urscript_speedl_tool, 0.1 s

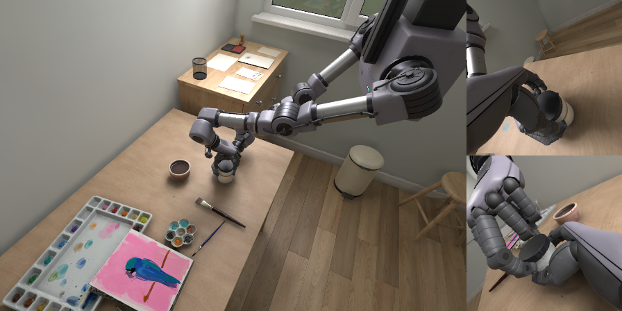R 26 855 739, 6 31 -95, -100 0 -7, 53, tips 14 13 124, 23 80 125, 5 82 125, -12 43 56, -28 41 51. L 27 813 744, 0 100 0, -96 0 -30, 70, tips 15 -5 124, 24 -89 126, 5 -90 125, -11 -40 66, -27 -37 59. Base. Camera 902, 5 71 70, 100 -7 0

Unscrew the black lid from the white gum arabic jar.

speedl(in_tool([0.000, 0.000, 0.000, 0.00, 0.00, 0.00]), a=5) # right
rq_move(152) # right
set_thumb([0.000, 0.000, 0.000]) # right
set_index([0.000, 0.000, 0.000]) # right
set_middle([0.000, 0.000, 0.000]) # right
set_ring([0.000, 0.000, 0.000]) # right
set_little([0.000, 0.000, 0.000]) # right
speedl(in_tool([-0.005, -0.001, -0.001, 0.00, 0.00, -0.12]), a=5) # left
rq_move(110) # left
set_thumb([0.000, -0.035, 0.000]) # left
set_index([-0.005, 0.033, 0.000]) # left
set_middle([0.000, 0.038, 0.000]) # left
set_ring([0.000, 0.000, 0.000]) # left
set_little([0.000, 0.000, 0.000]) # left
set_base([0.000, 0.000, 0.00])
